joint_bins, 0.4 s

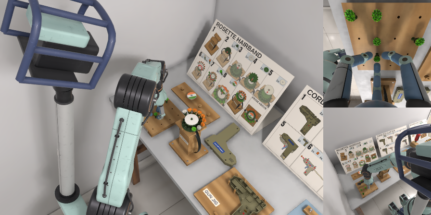R joints -43 17 103 -11 53 78, 342 312 851, 0 -1 -100, 87 -50 0, 26, tips 0 -21 146, 18 11 146, -18 10 146. Torso joints 121. Base. Camera -145 -451 1959, 36 53 -76, 83 -56 0

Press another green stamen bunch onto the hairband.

128 128 128 128 128 128 31 128 131 128 125 126 128 131 126 128 128 128 128 128
